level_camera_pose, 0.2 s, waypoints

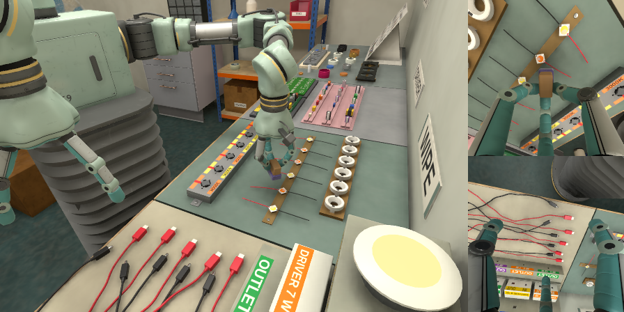R -261 247 309, 0 100 0, 73 0 69, 142, tips 0 -82 147, 71 41 147, -71 41 147. L 73 398 553, 0 100 0, -72 0 -69, 12, tips 0 17 146, 13 -9 146, -7 -5 143. Base. Camera 470, -3 56 83, 100 6 0
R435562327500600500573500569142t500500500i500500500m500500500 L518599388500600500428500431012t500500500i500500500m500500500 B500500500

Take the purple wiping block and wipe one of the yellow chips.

L516599378500600500445500416000t501481490i487521488m500501501
